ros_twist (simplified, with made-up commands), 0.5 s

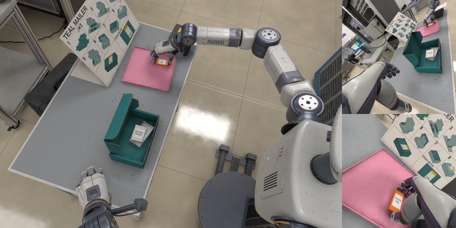R 644 -456 18, 1 0 -100, 99 13 1, 56, tips 15 10 124, 21 80 125, 4 81 125, -12 76 122, -28 77 109. L 613 213 225, 7 -8 -99, -66 74 -11, 86, tips 15 4 124, 21 -98 125, 4 -97 125, -12 -98 121, -28 -98 106. Base. Camera 435 288 994, 7 -44 -89, -95 -30 7

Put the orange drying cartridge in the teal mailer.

right_twist: {linear: {x: 0.000, y: 0.000, z: 0.034}, angular: {x: 0.00, y: 0.00, z: 0.00}}
right_gripper: {position: 0.041}
right_thumb: {thumb_x: 0.000, thumb_y: 0.003, thumb_z: 0.000}
right_index: {index_x: -0.002, index_y: -0.003, index_z: -0.001}
right_middle: {middle_x: 0.001, middle_y: -0.002, middle_z: 0.000}
right_ring: {ring_x: 0.000, ring_y: -0.004, ring_z: 0.000}
right_little: {little_x: 0.000, little_y: -0.005, little_z: 0.000}
left_twist: {linear: {x: 0.000, y: 0.000, z: 0.000}, angular: {x: 0.00, y: 0.00, z: 0.00}}
left_gripper: {position: 0.086}
left_thumb: {thumb_x: 0.000, thumb_y: 0.000, thumb_z: 0.000}
left_index: {index_x: 0.000, index_y: 0.000, index_z: 0.000}
left_middle: {middle_x: 0.000, middle_y: 0.000, middle_z: 0.000}
left_ring: {ring_x: 0.000, ring_y: 0.000, ring_z: 0.000}
left_little: {little_x: 0.000, little_y: 0.000, little_z: 0.000}
cmd_vel: {linear: {x: 0.000, y: 0.000}, angular: {z: 0.000}}
